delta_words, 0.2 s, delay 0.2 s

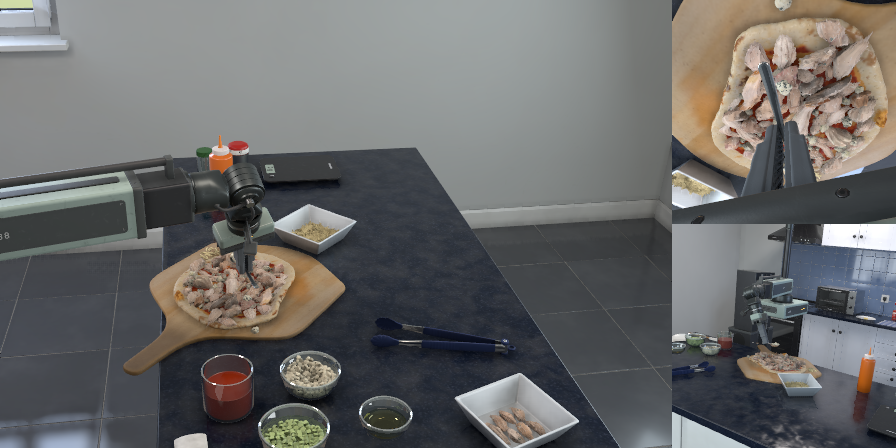R -168 849 1458, -6 90 44, -89 15 -43, 5. Camera 964, 1 46 89, 100 -2 0

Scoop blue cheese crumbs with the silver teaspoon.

R left 3 down 12 away 4 tipnear 11 ccw 1 tipright 16 close 5
